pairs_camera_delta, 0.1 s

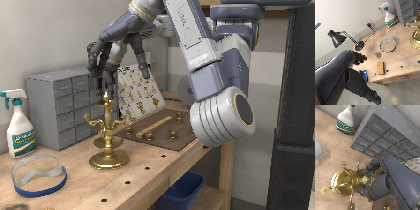R -186 -32 1115, 12 98 15, -69 -3 73, 37, tips 15 21 124, 24 72 126, 7 73 125, -10 40 66, -21 39 59. L -82 -73 701, 0 96 28, 96 8 -27, 96, tips 15 12 123, 21 -106 124, 4 -106 125, -13 -107 122, -28 -104 102. Base. Camera 536, 0 -96 -28

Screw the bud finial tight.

R: position x=+0 y=+0 z=+0 rotation rx=+0.2 ry=-25.0 rz=-7.2 grip=+1 thumb thumb_x=+0 thumb_y=+0 thumb_z=+0 index index_x=+0 index_y=+1 index_z=+0 middle middle_x=+0 middle_y=+0 middle_z=+0 ring ring_x=+0 ring_y=+0 ring_z=+0 little little_x=+0 little_y=+0 little_z=+0 | L: position x=+0 y=+0 z=+0 rotation rx=-0.1 ry=+0.0 rz=+0.1 | base forward=+0 left=+0 turn_left=+0.0
